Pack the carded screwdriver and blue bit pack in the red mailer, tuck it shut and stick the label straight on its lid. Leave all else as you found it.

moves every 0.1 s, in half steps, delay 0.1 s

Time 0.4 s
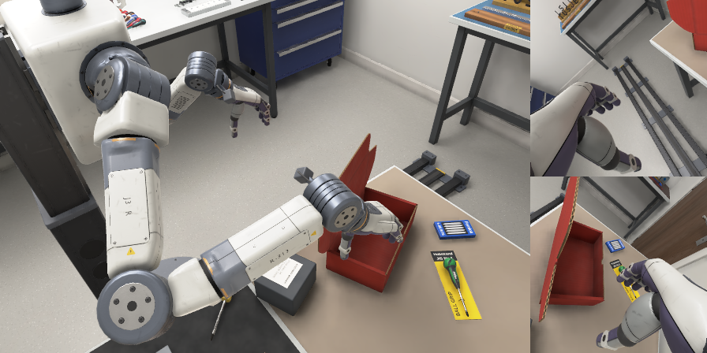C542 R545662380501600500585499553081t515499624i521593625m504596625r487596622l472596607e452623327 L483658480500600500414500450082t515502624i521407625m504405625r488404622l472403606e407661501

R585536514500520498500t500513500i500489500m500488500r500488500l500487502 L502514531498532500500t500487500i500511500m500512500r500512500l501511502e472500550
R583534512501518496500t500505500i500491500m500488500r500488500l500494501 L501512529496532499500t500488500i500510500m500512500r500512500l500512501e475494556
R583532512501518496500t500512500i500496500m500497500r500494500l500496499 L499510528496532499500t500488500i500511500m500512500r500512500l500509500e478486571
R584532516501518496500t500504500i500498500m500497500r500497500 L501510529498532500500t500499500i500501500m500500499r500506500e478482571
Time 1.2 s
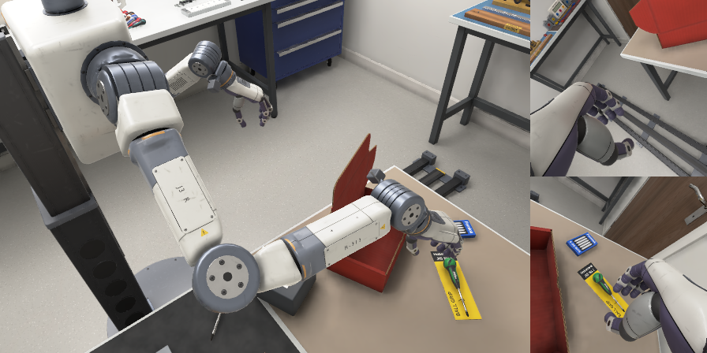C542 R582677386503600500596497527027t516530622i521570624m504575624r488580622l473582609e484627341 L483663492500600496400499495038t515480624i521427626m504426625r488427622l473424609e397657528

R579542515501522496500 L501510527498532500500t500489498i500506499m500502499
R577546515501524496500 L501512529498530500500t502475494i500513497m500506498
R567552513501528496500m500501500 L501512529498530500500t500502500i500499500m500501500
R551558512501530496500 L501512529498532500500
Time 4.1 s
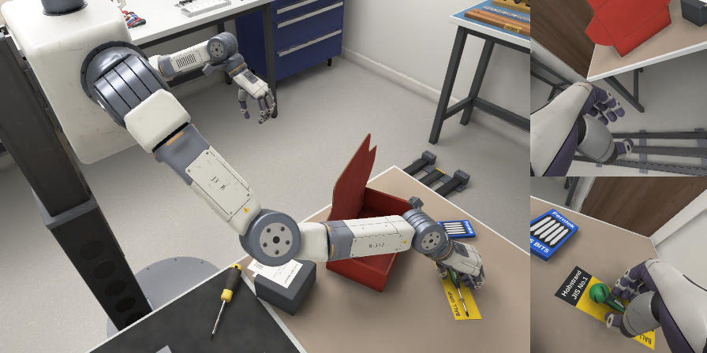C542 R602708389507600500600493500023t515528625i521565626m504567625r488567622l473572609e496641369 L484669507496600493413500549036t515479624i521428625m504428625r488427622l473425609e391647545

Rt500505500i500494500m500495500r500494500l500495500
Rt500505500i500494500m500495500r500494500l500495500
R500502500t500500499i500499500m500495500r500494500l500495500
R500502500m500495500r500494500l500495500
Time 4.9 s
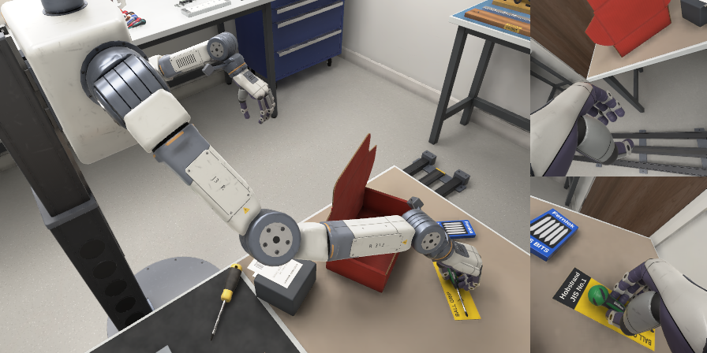C542 R602708389507600500600493500013t515532624i521559626m504560625r487555622l473556610e496641369 L484669507496600493413500549036t515479624i521428625m504428625r488427622l473425609e391647545

R500496500
R500490500t501520493i499487495
R500472500
R500452500r501497499
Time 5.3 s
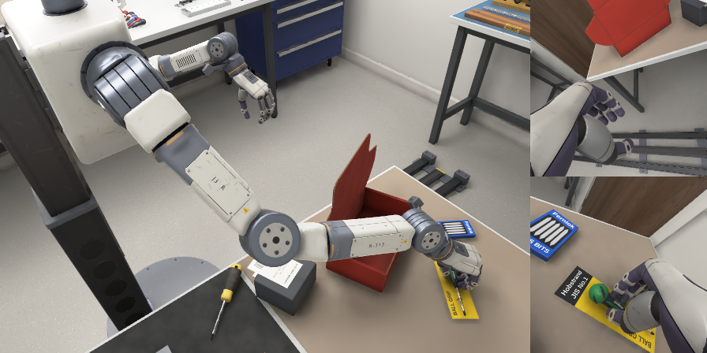C542 R602707389507600500600493500012t516533625i521560626m504560625r487554622l473555609e496641368 L484669507496600493413500549036t515479624i521428625m504428625r488427622l473425609e391647545

R500438500
R502434498
R500450500
R500474500
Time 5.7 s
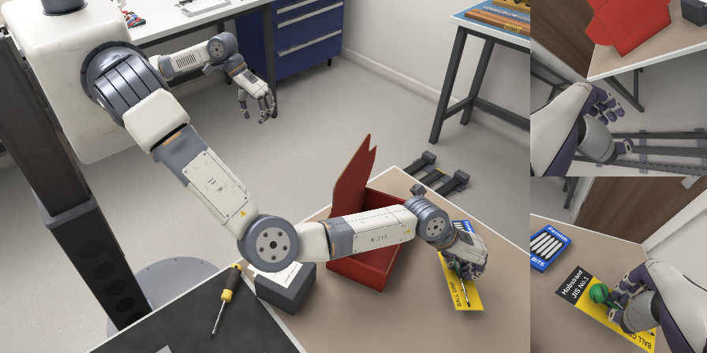C542 R602695389507600500600493500012t516533625i520560626m504560625r487554622l473555609e496638363 L484669507496600493413500549036t515479624i521428625m504428625r488427622l473425609e391647545

hold
hold
hold
R491456504 L499506516500514500500
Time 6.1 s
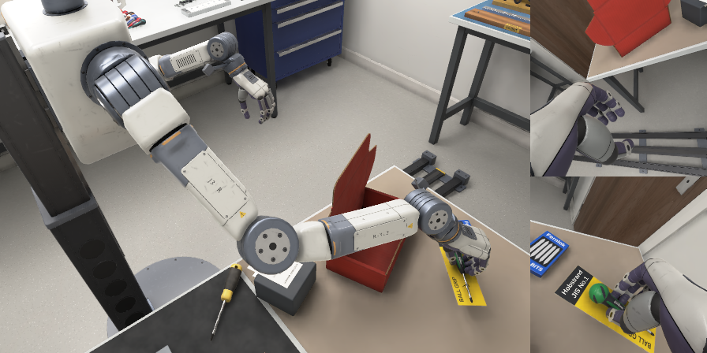C542 R602693389507600500600493500012t516533625i520560626m504560625r487554622l473555609e496638363 L484669507496600493413500549036t515479624i521428625m504428625r488427622l473425609e391647545

R478412510 L500512533498530500500
R462390517 L500516541496540499500
R448396525 L501514539496540499500
R439402529t500520493i500486495 L501514537498540500500
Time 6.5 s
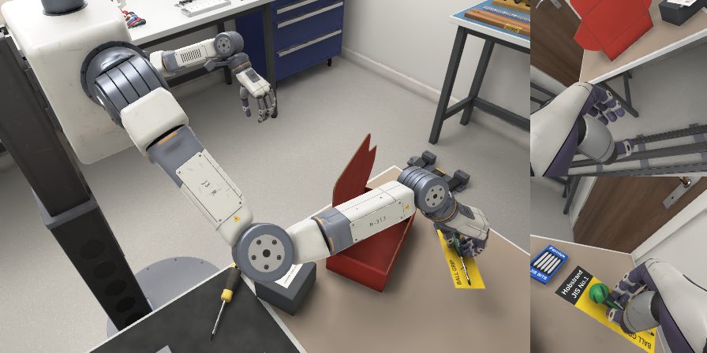C542 R596677392507600500600493500012t516533625i520560626m504560625r488554622l473555609e494636357 L484672513495600492425501566036t515479624i521428625m504428625r488427622l473425609e392644548

R435408530 L502514535498540500500
R429412533 L502514535496540499500
R426416535 L502514533496540499500
R424418536 L500514533498540500500
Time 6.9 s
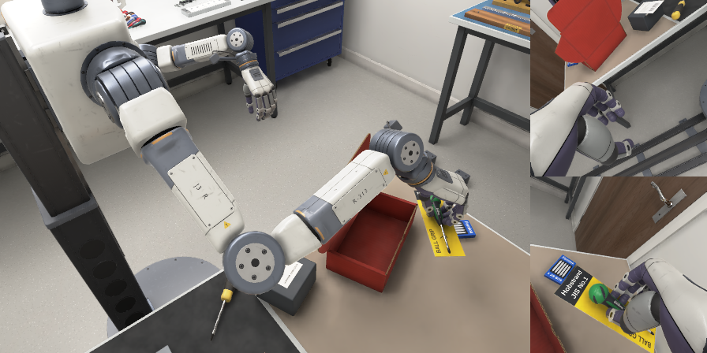C542 R581656399508600500600492500012t516533625i521560626m504560625r488554622l473555609e490632349 L484675521493599492450503586036t515479624i521428625m504428625r488427622l473425609e398640550

R424418536 L500514533498538500500
R422418536 L502514533498540500500
R422418534 L502514533498540500500
R424416534 L502514535498540500500
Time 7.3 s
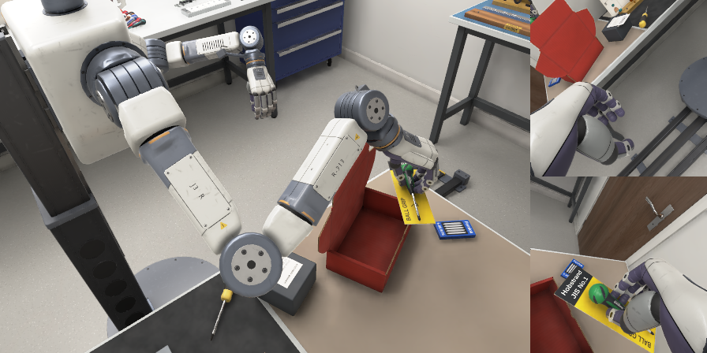C542 R565639406508600500600492500012t516533625i521560626m504560625r488554622l473555609e490629347 L484678528491599493476505597036t515479624i521428625m504428625r488427622l473425609e406636551

R433418532 L501514537498540500500
R457448520 L501516539498538500500
R482480509t499519493m500497499 L501516537498536500500
L501510525500524500500
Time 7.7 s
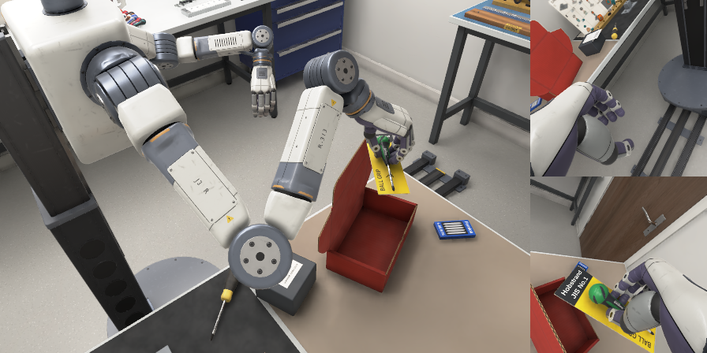C542 R556628411507600500600493500012t516533625i521560626m504560625r488554622l473555609e495626348 L484681536490599493502507600036t515479624i521428625m504428625r488427622l473425609e415632550

hold
L500500502500502500500
hold
hold
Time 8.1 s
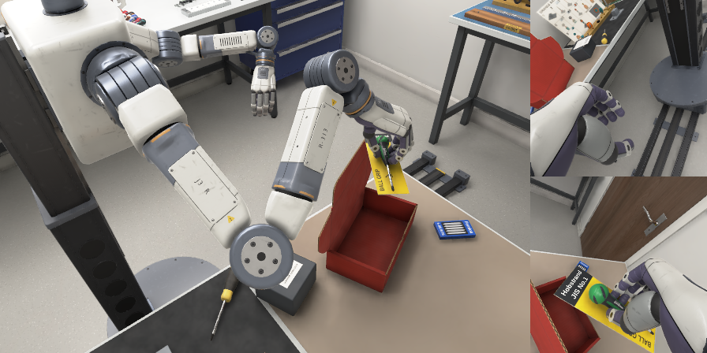C542 R556628411507600500600493500012t515533624i521560626m504560625r487554622l473555609e495626348 L484681537489599494507507599036t515479624i521428625m504428625r488427622l473425609e417631550

B500500499
B502500495
B504500490
B506500485
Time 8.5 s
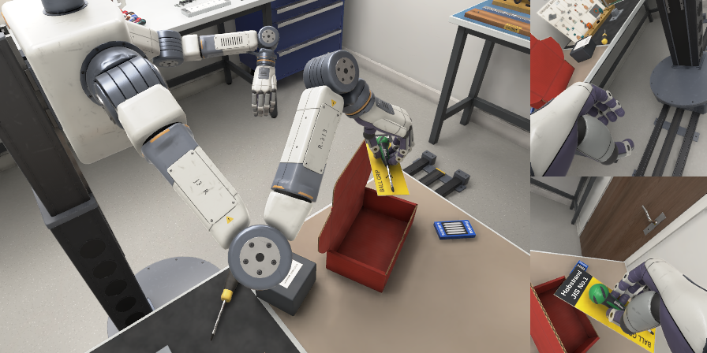C542 R556628409507600500600493499012t515533624i521560626m504560625r487554622l473555609e494626347 L486681536489599494509507599036t515479624i521428625m504428625r488427622l473425609e419631550

B508500480
B511500474
B513501469
B516501464
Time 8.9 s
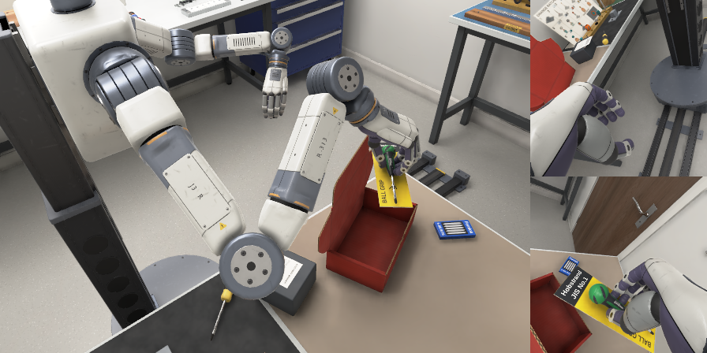C542 R557628399507600500599493491012t515533624i521560626m504560625r487554622l473555609e490626343 L497681532489599495516507598036t515479624i521428625m504428625r488427622l473425609e431631551

L500500500 B518501460
B521503455
B524504451
B528505447
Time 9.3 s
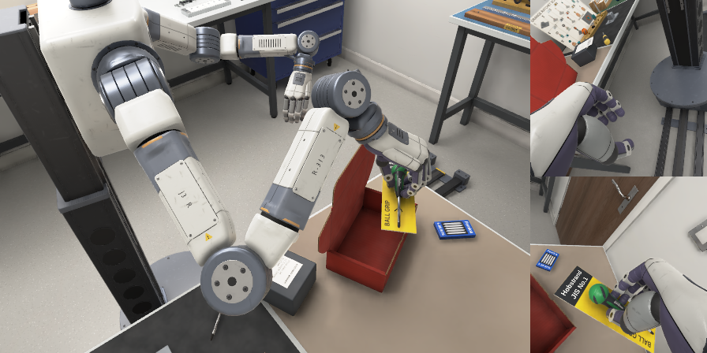C542 R558628384507600499597493478012t515533624i521560626m504560625r487554622l473555609e484626337 L517681523488599496529507595036t515479624i521428625m504428625r488427622l473425609e454631551

B531507442
B534509438
B536512436
Rt499519494i499486495m501497499r501496498 B540515432
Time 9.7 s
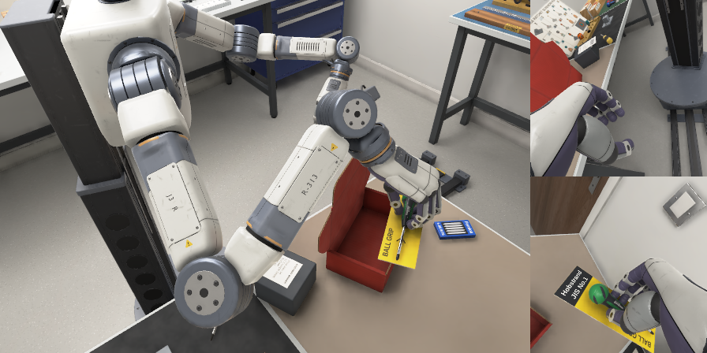C542 R556628366506600498591493460012t515533624i521560626m504560625r487554622l473555609e475626334 L542681510487599499547507588036t515479624i521428625m504428625r488427622l473425609e485631550

B542518429
B544523426
B545526425
B547530422
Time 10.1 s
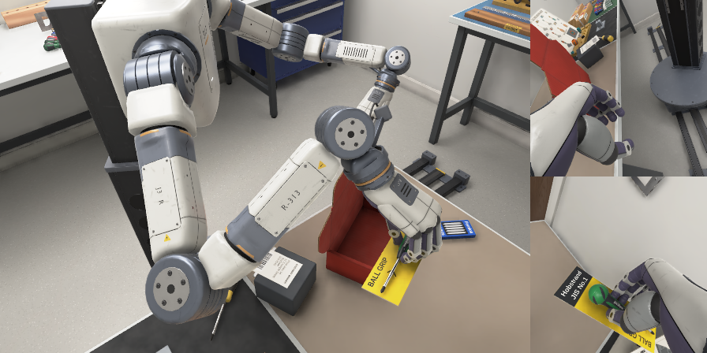C542 R551628350506600496580493441012t515532625i521559626m504559625r488554622l473555609e465626337 L569681494487599501565507576036t515479624i521428625m504428625r488427622l473425609e523631545

B547535419
B546540418
B545543417
B544547415
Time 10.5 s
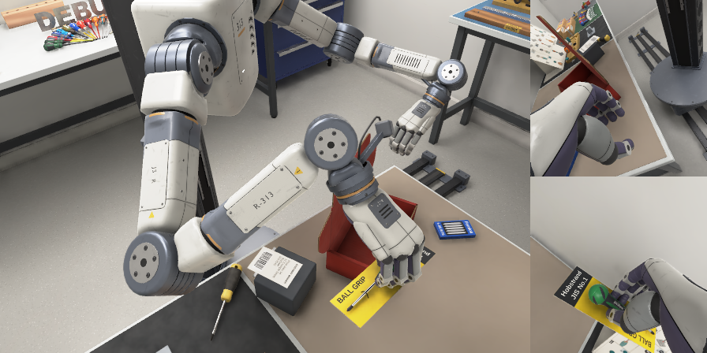C542 R540628341505600495563493422012t515532625i521559626m504559625r488554622l473555609e454626350 L594681476488599505582507557036t515479624i521428625m504428625r488427622l473425609e562631537

B540550416
B538554415
B534556416
B530558415
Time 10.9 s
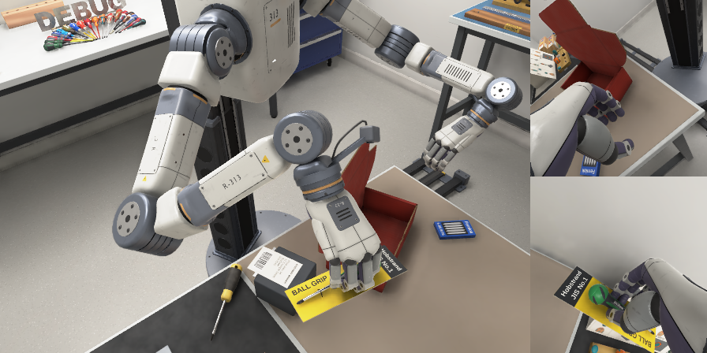C542 R525628342503600494540493409012t515532625i521559626m504559625r488554622l473555609e444626373 L612681458490599508594507534036t515479624i521428625m504428625r488427622l473425609e597631526

B526559416
B521558418
B517558418
B513555421
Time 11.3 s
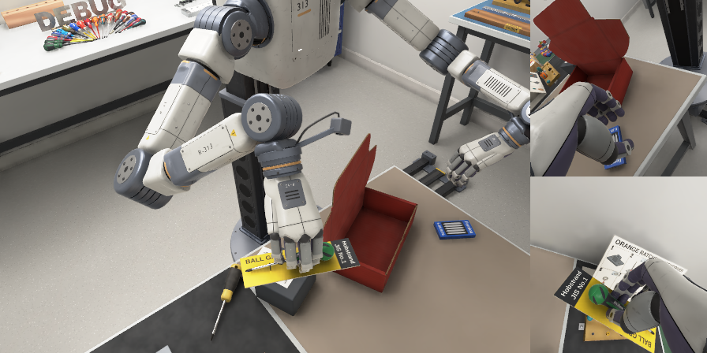C542 R507628353501600493516493401012t515532625i521559626m504559625r488554622l473555609e436626404 L621681443492599510599507509036t515479624i521428625m504428625r488427622l473425609e623631512

B509554422
B505552424
B501548427
B499545430
